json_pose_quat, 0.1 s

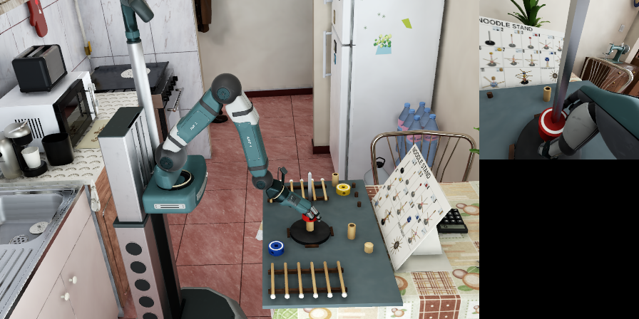R 547 -5 104, 32 40 -86, 78 -63 0, 48, tips 15 4 124, 15 90 126, 6 44 74. Base. Camera 531 -1474 1192, -13 86 -50, 99 11 -8
{"arm": {"position": [0.547, -0.005, 0.104], "rotation": [0.115, -0.870, -0.414, -0.241], "gripper": 0.048, "thumb": [0.015, 0.004, 0.124], "index": [0.015, 0.090, 0.126], "middle": [0.006, 0.044, 0.074]}, "base": [0.000, 0.000, 0.000]}

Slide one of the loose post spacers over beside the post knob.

{"arm": {"position": [0.543, -0.011, 0.107], "rotation": [0.113, -0.874, -0.407, -0.242], "thumb": [0.015, 0.003, 0.124]}}
